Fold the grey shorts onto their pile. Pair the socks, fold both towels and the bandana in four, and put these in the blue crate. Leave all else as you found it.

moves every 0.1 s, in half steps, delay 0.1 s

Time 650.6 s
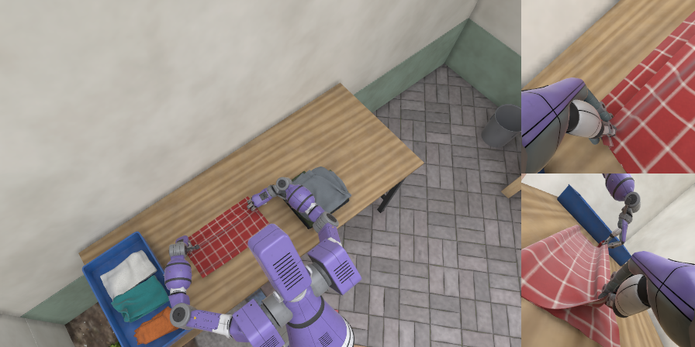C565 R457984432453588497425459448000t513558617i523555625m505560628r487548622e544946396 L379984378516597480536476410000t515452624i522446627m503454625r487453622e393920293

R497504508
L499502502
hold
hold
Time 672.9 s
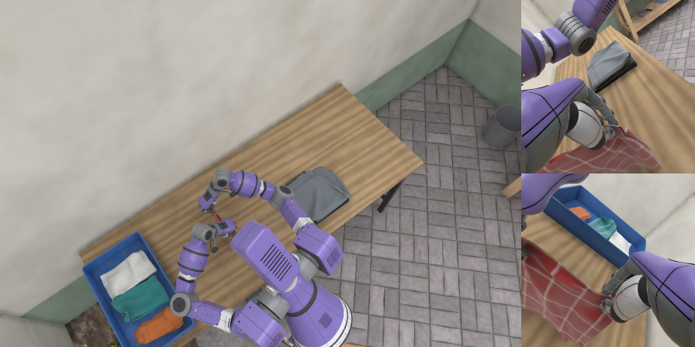C565 R410937415498600502421500439000t517545622i523557626m505555625r488551622e493921421 L434937383500600499421499439000t515455621i524444625m504445624r487448622e394911303

R498464501500502500500t504532482m500490495 L500466500
R500476503t504532481 L500476500
R498486501 L500486500
R498494501m500489495 L502494499
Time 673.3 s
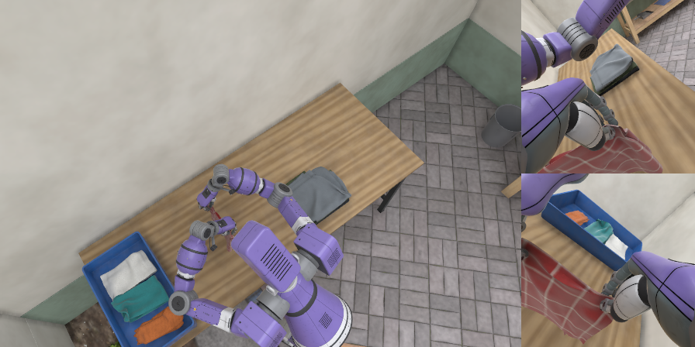C565 R410930415498600502420500440000t517545622i523558626m504555625r488550622e491917421 L434930383500600499421499439000t515455621i524444625m504445624r487447622e394907305

hold
hold
Rt504532481r500499500 L500502500
Ri496473487
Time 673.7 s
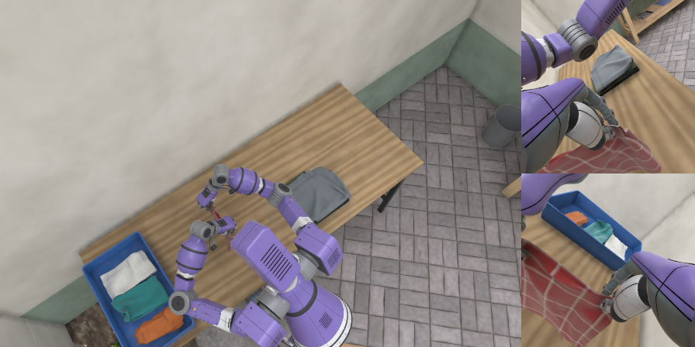C565 R410930415498600502420500440000t517545622i523558626m503554625r488550622e491917422 L434930383500600499421499439000t515455621i524444625m504445624r487447622e394906305

hold
hold
hold
hold
